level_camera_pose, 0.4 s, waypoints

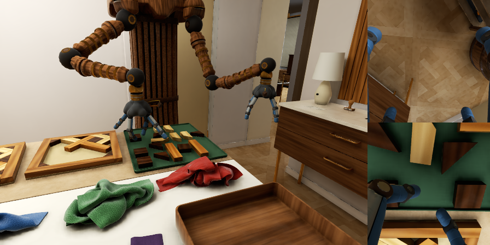R -218 394 968, 0 100 1, -41 1 -91, 46, tips 0 -33 179, 146 0 158, 0 33 179, -146 0 158. L 464 349 1192, 0 100 0, -90 0 -43, 195, tips 0 110 179, 110 0 179, 0 -110 179, -110 0 179. Base. Camera 466, 0 32 95, 100 -1 0
R445598492500600501459501409046t500500500i500500500m500500500r500500500 L616587548500600500410500457195t500500500i500500500m500500500r500500500 B500500500

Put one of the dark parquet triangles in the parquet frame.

R467601490500600501459501409046t500501500i499500501r501500501
